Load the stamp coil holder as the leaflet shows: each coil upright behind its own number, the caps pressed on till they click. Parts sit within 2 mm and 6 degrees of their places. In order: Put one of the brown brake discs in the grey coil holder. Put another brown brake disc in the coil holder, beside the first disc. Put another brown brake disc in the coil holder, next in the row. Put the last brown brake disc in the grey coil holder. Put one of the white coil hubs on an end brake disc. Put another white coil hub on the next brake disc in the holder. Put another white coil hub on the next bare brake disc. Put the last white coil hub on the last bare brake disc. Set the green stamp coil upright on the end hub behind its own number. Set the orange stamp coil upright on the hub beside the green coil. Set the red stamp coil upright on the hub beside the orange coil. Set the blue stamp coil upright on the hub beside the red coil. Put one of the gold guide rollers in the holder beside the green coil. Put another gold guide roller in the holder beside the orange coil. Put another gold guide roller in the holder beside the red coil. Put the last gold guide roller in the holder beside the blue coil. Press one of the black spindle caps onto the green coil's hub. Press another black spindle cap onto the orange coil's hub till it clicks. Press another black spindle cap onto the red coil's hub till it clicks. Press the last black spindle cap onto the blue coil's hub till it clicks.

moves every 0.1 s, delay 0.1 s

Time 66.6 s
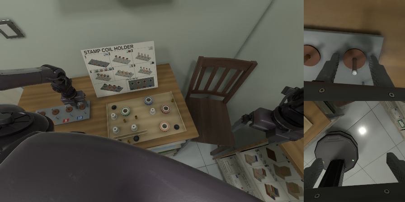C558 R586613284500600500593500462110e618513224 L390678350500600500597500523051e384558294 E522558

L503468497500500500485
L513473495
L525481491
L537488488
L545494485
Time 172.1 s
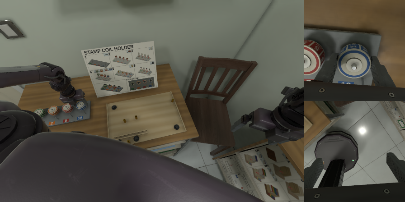C558 R586613284500600500593500462110e618513224 L390676350500600500597500522054e384556295 E522558

hold
hold
hold
hold
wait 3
L501487499
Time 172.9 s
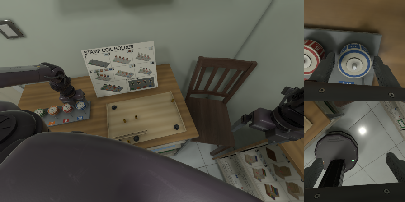C558 R586613284500600500593500462110e618513224 L390676350500600500597500522065e384556295 E522558

L501475499500500500460
L504472498
L510474495
L524480490
L538487486
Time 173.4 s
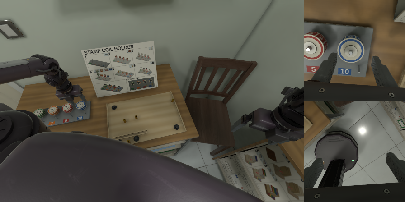C558 R586613284500600500593500462110e619513224 L394664349500600500597500523053e381553289 E522558

L546493484
L548497482
L550498481
L550499481
L549499481
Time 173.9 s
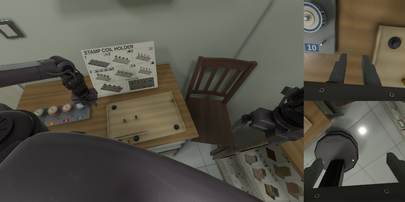C558 R586613284500600500593500462110e618513224 L419662340500600500597500522025e381553289 E522558

L549499481
Re499500502 L550499482e515503526
L550500482e519502531
L548502484
L544508482
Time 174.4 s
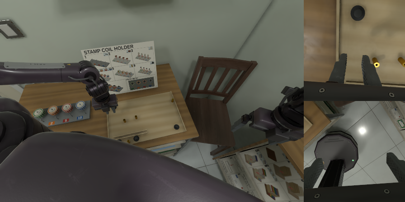C558 R586613284500600500593500462110e618513224 L446662331500600500597500522025e388554300 E522558

L535515486
L523520490
L511519495
L503514498
L499507499
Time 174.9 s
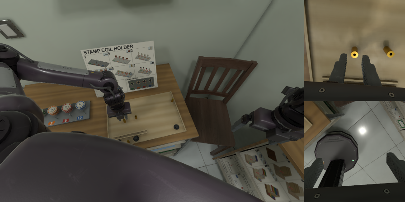C558 R586613284500600500593500462110e618513224 L459671326500600500597500522025e398559313 E522558

hold
hold
hold
hold
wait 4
L500500499
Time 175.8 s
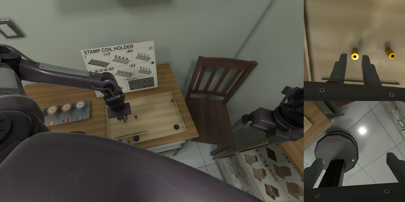C558 R586613284500600500593500462110e618513224 L459672326500600500597500522025e399560313 E522558

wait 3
L500506499
L500513499
L500514499
L500511499
L500506498
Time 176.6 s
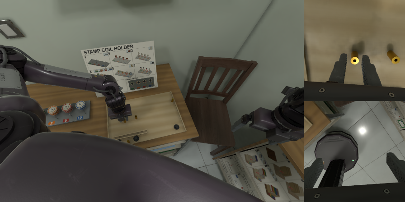C558 R586613284500600500593500462110e618513224 L459676326500600500597500522025e401562314 E522558

hold
L500500499
L500500499500500500475
hold
hold
hold
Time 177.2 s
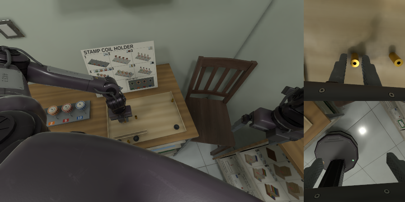C558 R586613284500600500593500462110e618513224 L460678325500600500597500522025e401563315 E522558

hold
hold
hold
hold
L499487499
L498475499
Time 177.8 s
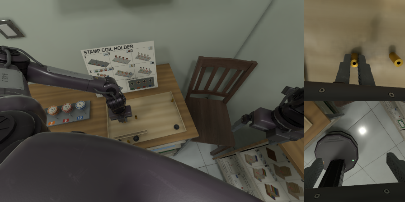C558 R586613284500600500593500462110e618513224 L460678325500600500597500522012e401563315 E522558

L492466499
L484462499
L471468499
L460478499
L453489499
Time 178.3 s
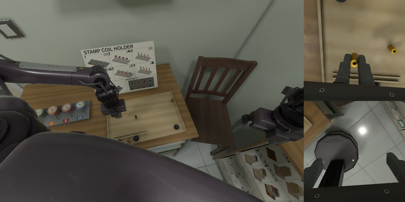C558 R586613284500600500593500462110e618513224 L452661326500600500597500522012e390556304 E522558

L450496499
L449499499
L449499499
L449499498e488497463
L449499498e490498466
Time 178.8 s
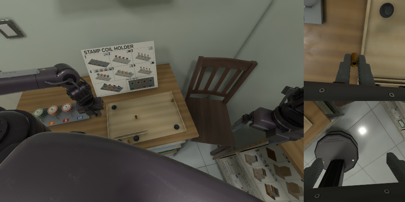C558 R586613284500600500593500462110e618513224 L425659326500600499597500522012e378552282 E522558

L449499499e493497471
L450500499e496496477
L450500499e497497481
L449499498e498498484
L449499498
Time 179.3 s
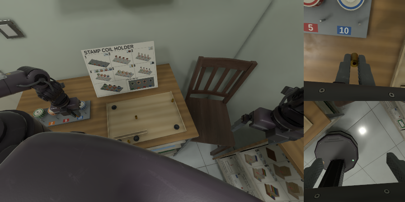C558 R586613285500600500593500462110e618513225 L397659325500600500597500522012e375551266 E522558

L450499498
L450499499
L450499499e500499502
L450499499e500502505
L450499499e500502509
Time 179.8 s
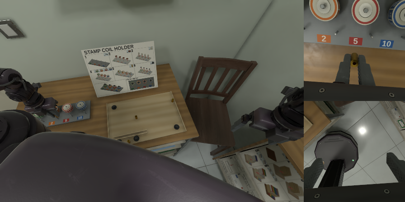C558 R586613285500600500593500462110e618513224 L369659325501600499597500522012e375549263 E522558

L451500499
L454502498
L463507498
L475510498
L487511499
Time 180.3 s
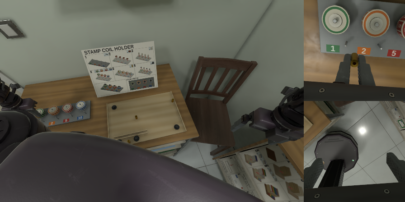C558 R586613285500600500593500463110e619513224 L344661325501600499597499522012e376550271 E522558

L496511499
hold
L501501498
hold
hold
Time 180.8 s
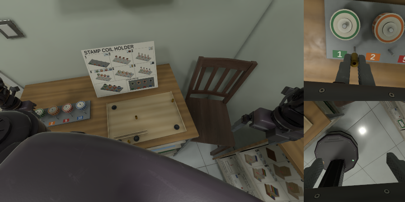C558 R586613284500600500593500462110e619513224 L340666325500600500597500522012e377552275 E522558

hold
hold
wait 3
L501498498
hold
hold
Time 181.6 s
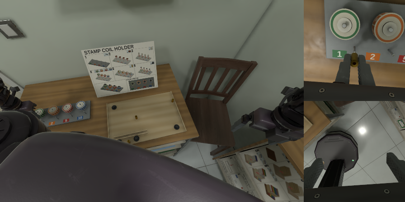C558 R586613285500600500593500462110e619513224 L340666325500600500597500522012e377552275 E522558

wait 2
L501499500
L501500500
L501502499
L500503499
L500503498
L501504498
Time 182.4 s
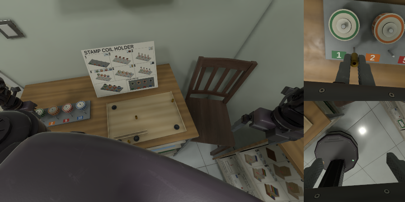C558 R586613285500600500593500462110e619513224 L340667325500600500597500522012e377552276 E522558

L501504499
L501504499
L500503499
L500503499
L501504499
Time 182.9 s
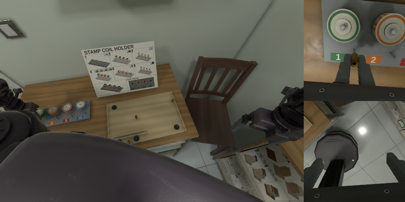C558 R586613285500600500593500462110e619513224 L340670325500600500597500522012e378552278 E522558

L501504499
L501504498
L500504498
L500504499
L501504499e501498508
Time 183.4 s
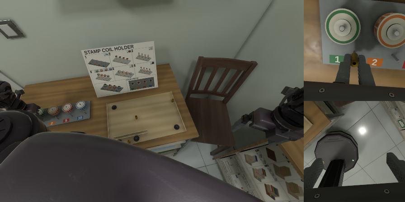C558 R586613285500600500593500462110e619513224 L340673325500600500597500522012e378553280 E522558

L501503499e502499508
L501504498e502500506
L501504499
L500504499
L500503499
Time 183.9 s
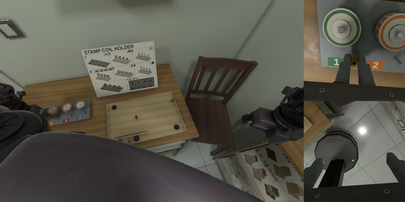C558 R586613285500600500593500462110e619513224 L340675325500600500597500522012e379553283 E522558

L501502498501500500513
hold
L500499499
hold
hold
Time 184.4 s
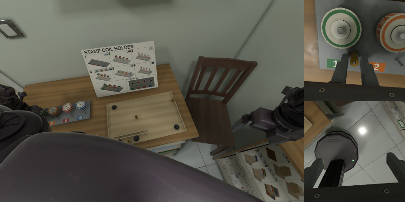C558 R586613284500600500593500462110e619513224 L340677325500600500597500522025e380553284 E522558

hold
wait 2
L501487499
L502475499
L504470497
L510472496
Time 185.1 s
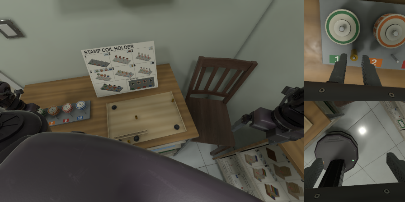C558 R586613284500600500593500462110e619513224 L341670325500600500597500522025e378551280 E522558

L524478493
L538486490
L547492489
L551496488
L552499487
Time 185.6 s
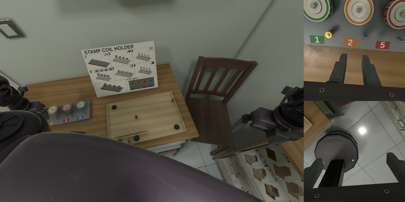C558 R586613285500600500593500462110e619513224 L359661321500600501597500522025e376544267 E522558

L551500487e499499487
L551500487
L552499487
L552499487
L552499487
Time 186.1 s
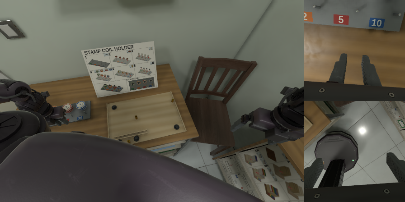C558 R586613285500600500593500462110e619513225 L387662314500600500597500522025e375542260 E522558

L552500487e500506507
L551500487e500508511
L551499487e500508515
L552499487e501511522
L552499487
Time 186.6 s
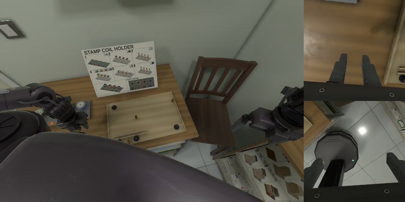C558 R586613285500600500593500462110e618513225 L415662308500600500597500522025e375544264 E522558

L551499487
L551500487
L551500487
L551499487
L551500487
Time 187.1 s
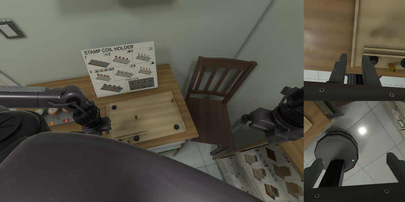C558 R586613285500600500593500462110e618513225 L443662301500600500597500522025e379552285 E522558

L550503488
L547507488
L537514490
L525520493e532519526
L512519496
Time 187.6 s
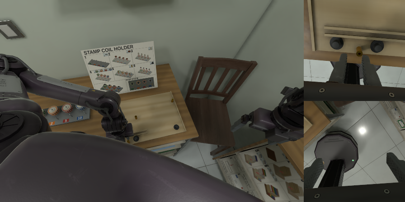C558 R586613284500600500593500462110e618513224 L466667296500600500597500522025e398566311 E522558

L502514498
L498508499
hold
hold
hold
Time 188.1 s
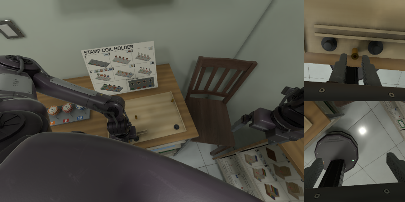C558 R586613284500600500593500462110e618513224 L468672295500600500597500522025e403570314 E522558

hold
hold
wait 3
L499500500
hold
hold
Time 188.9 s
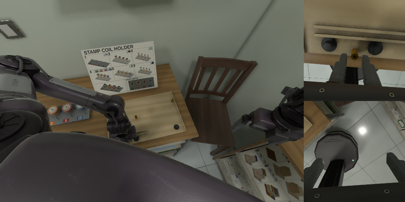C558 R586613284500600500593500462110e618513224 L468672296500600500597500522025e403570314 E522558

L500500499
hold
L500501499
L500506499
L500512499
L499514499
L500512499
